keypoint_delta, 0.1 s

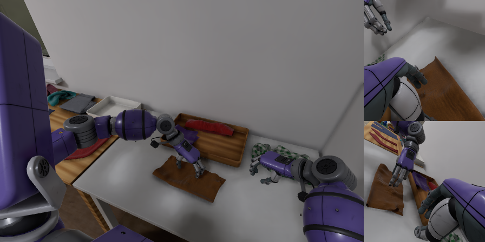R 242 542 389, -16 96 22, -56 -27 78, 23, tips 15 28 124, 24 66 125, 6 65 125, -10 40 66. L 8 635 491, 0 100 0, -88 0 48, 70, tips 15 -4 125, 24 -89 126, 6 -89 125, -10 -41 66. Base. Camera 1468, -2 61 79, 100 3 0

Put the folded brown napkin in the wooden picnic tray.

R504497497500502500495497506t500500500i500500500m499499500r500500500 L500513499497500503504500499t500500500i500500500m500500500r500500500
